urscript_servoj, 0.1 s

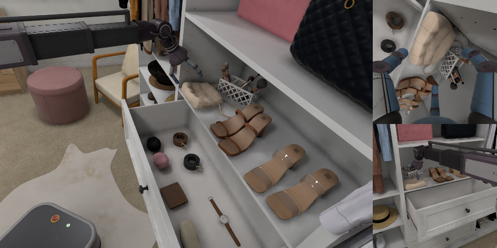R joints 35 144 144 -7 -56 12, 749 -513 430, 41 -40 -82, 58 -58 57, 117, tips 0 -67 147, 58 33 147, -58 33 147. Torso joints 876. Camera -138 -801 917, 73 22 -65, 37 -92 10
servoj([0.6054, 0.144, 0.144, -0.1195, -0.9697, 0.2128])
rq_move(44)
set_thumb([0.000, -0.067, 0.147])
set_index([0.058, 0.033, 0.147])
set_middle([-0.058, 0.033, 0.147])
set_torso([0.876])

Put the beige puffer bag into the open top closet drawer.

servoj([0.6055, 0.144, 0.144, -0.1191, -0.9707, 0.2126])
rq_move(43)
set_index([0.058, 0.034, 0.147])
set_middle([-0.058, 0.034, 0.147])
set_torso([0.848])
